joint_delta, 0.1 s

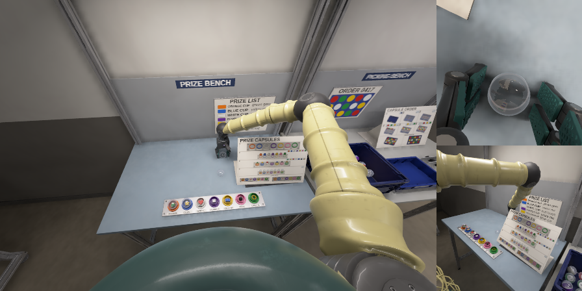R joints 94 28 50 83 100 53 -130, 818 -164 18, 0 -1 -100, -2 100 -1, 66. Torso joints 836. Base. Camera 130 -14 826, 69 -12 -71, -17 -99 0

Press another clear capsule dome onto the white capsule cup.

R500500500500500500499478 B500500500
